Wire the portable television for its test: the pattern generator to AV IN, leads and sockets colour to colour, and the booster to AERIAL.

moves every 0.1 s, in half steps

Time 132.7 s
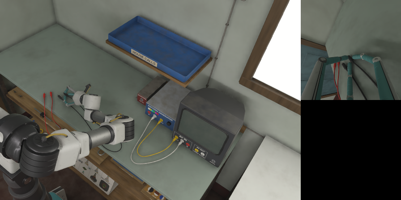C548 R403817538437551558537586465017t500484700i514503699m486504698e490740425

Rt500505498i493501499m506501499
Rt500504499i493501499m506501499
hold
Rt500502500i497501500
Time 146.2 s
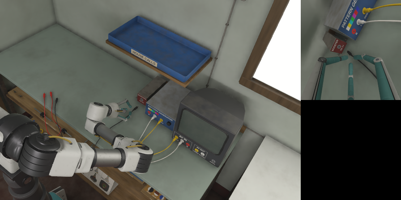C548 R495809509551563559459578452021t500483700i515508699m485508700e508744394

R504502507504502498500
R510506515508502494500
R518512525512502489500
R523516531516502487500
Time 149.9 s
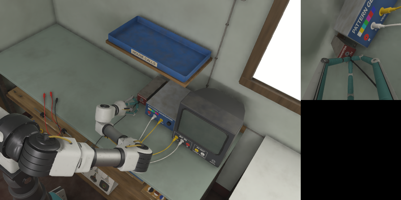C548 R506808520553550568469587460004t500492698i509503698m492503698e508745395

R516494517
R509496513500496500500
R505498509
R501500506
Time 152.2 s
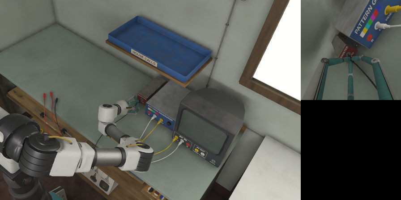C548 R506808521551550570470586460004t500493698i508504698m492503698e509744394

hold
hold
R497498499
hold
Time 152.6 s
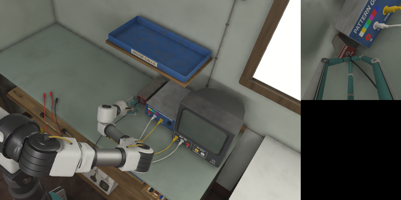C548 R506808521551550570470586460004t500493698i508504698m492503698e509744394

hold
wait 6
R501496502498500501500
R506496506495500503500i496499499
R509496509493498504500
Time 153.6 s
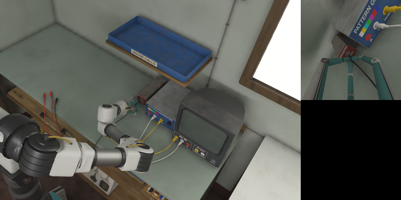C548 R506808521551551569470586459004t500493698i508504698m492503698e509743394

R509496509493498504500
R506498506
R503498505
R500500504
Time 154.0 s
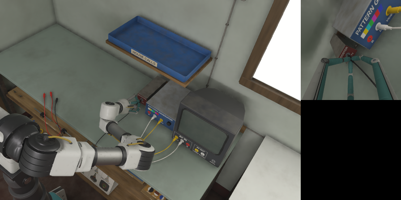C548 R508808522549554568468584456004t500493698i508504698m492503698e510742395

R499500507
R499500507
R501500506
R504498507
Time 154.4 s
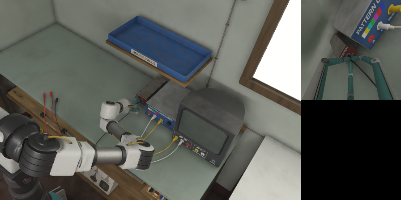C548 R508809523549554568468584456004t500493698i508504698m492503698e509742396

R506496508
R504494507
R503494505500500500500
hold
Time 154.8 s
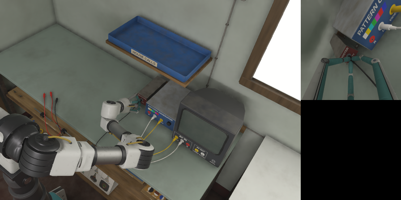C548 R509808524549555568468584456004t500493698i508504698m492504698e509742397

hold
hold
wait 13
R503498505t500502499i495497498m506497498
R505498509i494497498
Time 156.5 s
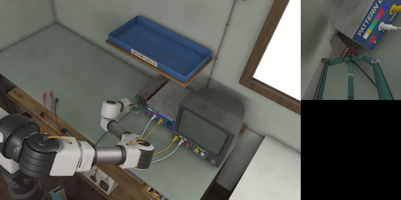C548 R509808524549555568468584455003t500494698i508504698m492504698e509741397

R507498512
R509496513
R512494514
R515492515
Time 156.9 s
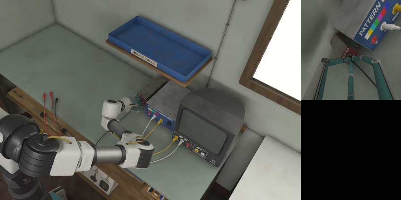C548 R510808525549555568468584455003t500494697i508505698m492505698e509741397

R511492512
R510490510
R510490510
R509490509
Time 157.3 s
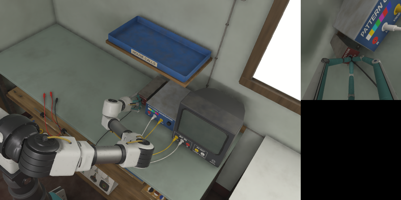C548 R510808526548555568468583455005t500494697i508508698m492507698e509741398

R509490509
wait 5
R503494505
R498496501
R496500497
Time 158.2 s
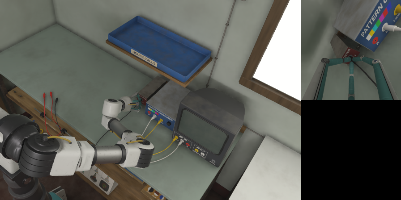C548 R510808526549555568468583455006t500494697i508508699m491507699e509741398

R493500495
Rt500497501i497496499m503497499
Rt500492502i503501500m498502500
Rt500489502i506504501m494504501
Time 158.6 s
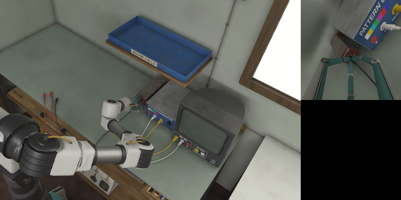C548 R509808525549555568468584456006t500491698i508505698m492504698e509741397

Ri507504501m493505501
R497500499m495503501
hold
R497498499
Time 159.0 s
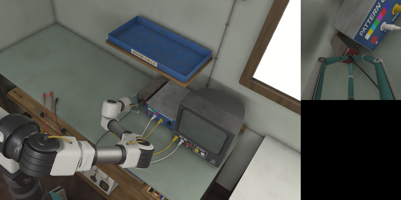C548 R510808525549555568468584456022t500483699i515509699m485509699e509742397

R498494501
hold
hold
hold
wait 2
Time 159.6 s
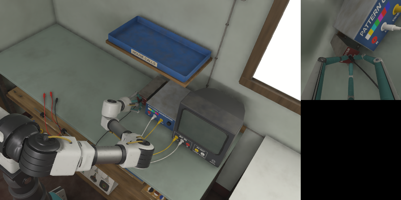C548 R510808525549555568468584456022t500483699i515509699m485509699e509741397

R495486496
R492474493
R489458488
R482448483
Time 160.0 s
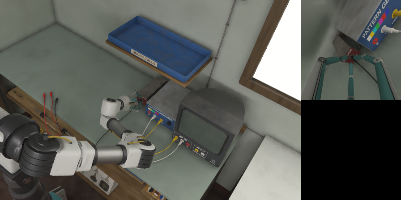C548 R509803524549554568468584456022t500483699i515509699m485509699e510740396

R466438475500498500500e520472487
R446436470498494501500
R416454474498488501500
R392480480498484501500
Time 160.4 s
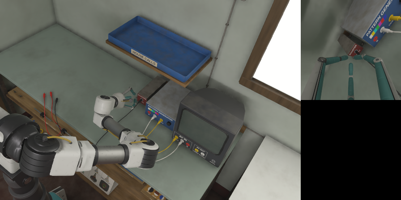C548 R498794519545555570470583454022t500483699i515509699m485509699e513736395

R375500487496480502500
R372506489496480502500
R370508490496478502500
R372508489498478501500
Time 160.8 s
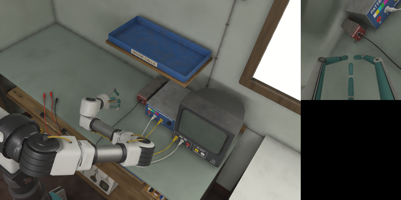C548 R475796518536557574475582449022t500483699i515509699m485509699e510740398

R371508492498478501500
R370508490496478502500
R371506492496478500500e469516539
R371502492496478500500e466514543
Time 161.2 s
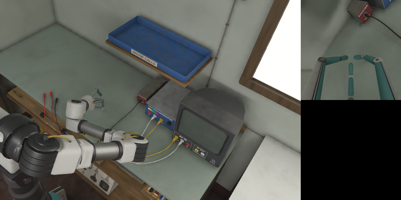C548 R452797516525559577482581444022t500483699i515509699m485509699e504744404

R371502492497478499500e464514544
R371500492496478502500
R370502490496478502500
R373500491496478502500
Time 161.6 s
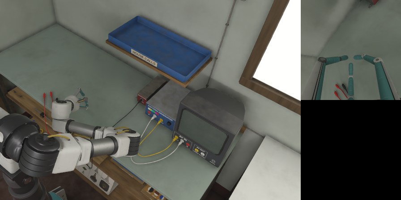C548 R428798515514560578489580441022t500483699i515509699m485509699e497747413

R373506491496478500500
R373510491497478499500
R373518491498480501500
R375524491498480501500
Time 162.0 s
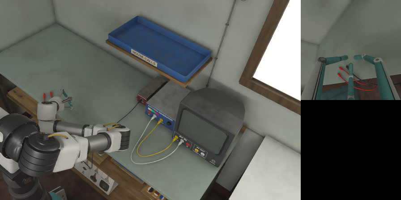C548 R405800513504562579497579438022t500483699i515509699m485509699e486751420

R390530493496482502500
R409534494497484499500
R444538496497490499500
R471536497
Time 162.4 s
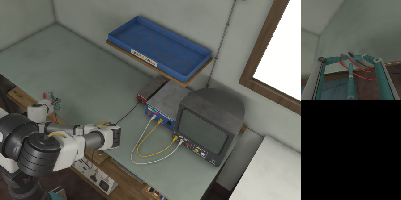C548 R391807513498563578503578437022t500483699i515509699m485509699e476755425

R492524498
R497514499
hold
hold
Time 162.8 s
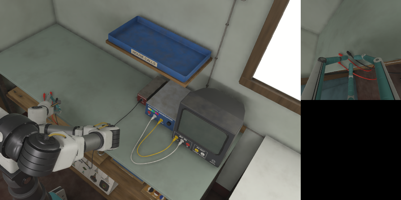C548 R390810513498563578503578437022t500483699i515509699m485509699e476756424

hold
R498500513
R497504529
R496508548
R495514559
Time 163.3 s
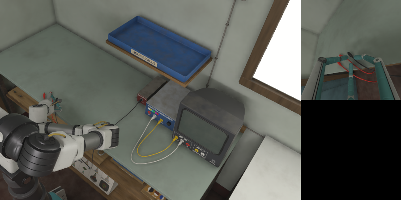C548 R390810517498563578503578437022t500483699i515509699m485509699e474755426

R496518556
R496520548
R498522530
R497522515
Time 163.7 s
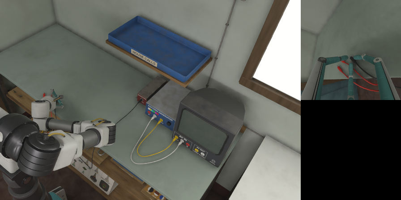C548 R390814526498563578503578437022t500483699i515509699m485509699e471755429

R498522505
R498518501
R498512501500502500500
R498510501
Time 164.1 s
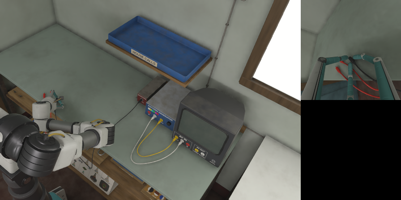C548 R390817526497563578502578437019t500483699i515505699m486505698e470756428

Ri500504501m499504501
Rt500505500i496502501m503502501
Ri496502501m503501501
Rt500502499i497502500m502502500
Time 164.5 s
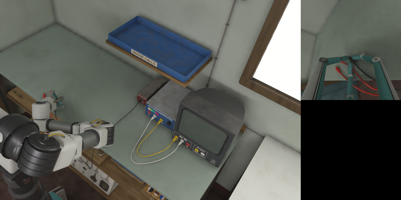C548 R389817526498563578502578437013t500487699i513503699m488504698e469756428

Rt500506498i492499498m508499498
R500500500t500507498i491499498m509498498
R500494500
R501486502i492499498
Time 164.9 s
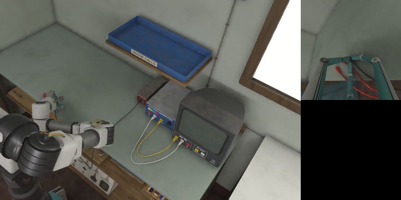C548 R389817526498563578502578437008t500491698i511503699m490503698e469756428

R503478505m508498498
R505472513t500503499i491497497
R507470526m509498497
R511470537
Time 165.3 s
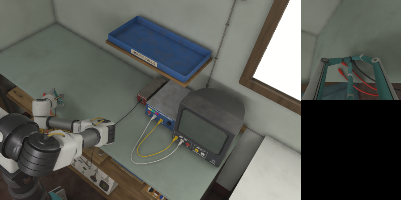C548 R391813529498563578502578437007t500492698i511504699m490503699e470754430

R514470543
R514470543
R510474536
R507480526
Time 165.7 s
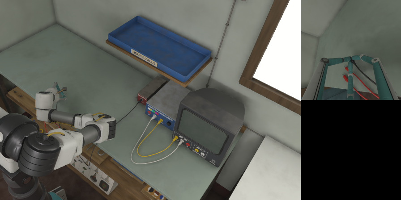C548 R393808536498563578502578437007t500492698i511504699m490504699e471750433

R503488514
hold
hold
hold
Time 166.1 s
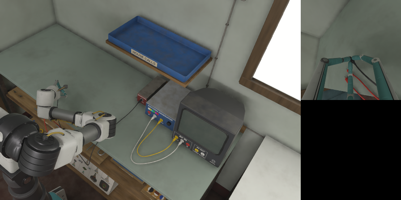C548 R394807538498563578502578437007t500492698i511504699m490504699e471749434

hold
hold
hold
hold
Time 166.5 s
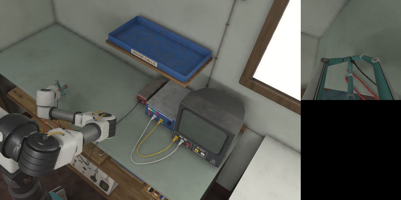C548 R394807538498563578502578437007t500492698i511504699m490504699e471749434

hold
R513492495500504500500
R535486493500508500500
R560474489502512499500
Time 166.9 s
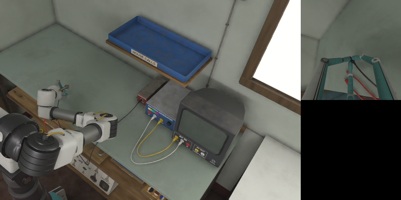C548 R398805537500563578500578437007t500492698i511504699m490504699e472748433

R580468485502516499500
R599460481502520499500
R610458478503524501500
R616460470504526500500
